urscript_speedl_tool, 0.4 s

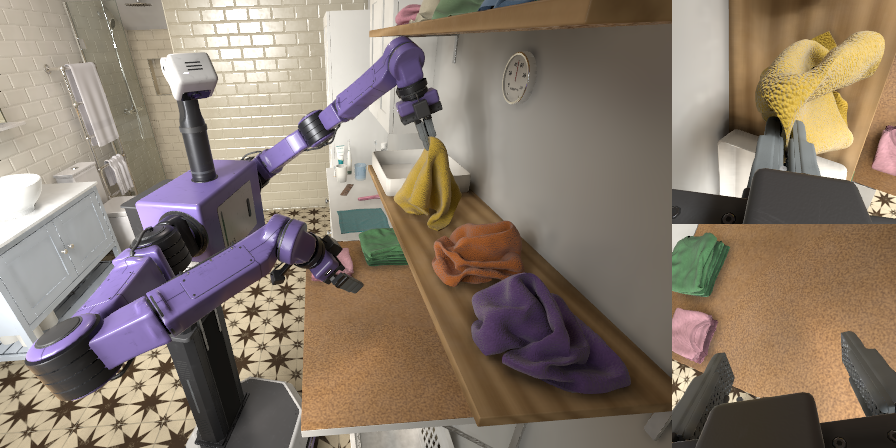R 1 456 632, 49 71 50, 50 24 -83, 94. L 228 237 858, 37 93 -2, -93 37 1, 8. Base. Camera 1647, -2 47 88, 100 3 0

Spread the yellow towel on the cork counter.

speedl(in_tool([-0.006, 0.003, 0.002, 0.04, 0.03, -0.03]), a=5) # right
rq_move(0) # right
speedl(in_tool([0.002, 0.015, 0.000, 0.04, 0.01, 0.00]), a=5) # left
rq_move(241) # left
set_base([0.000, 0.000, 0.000])
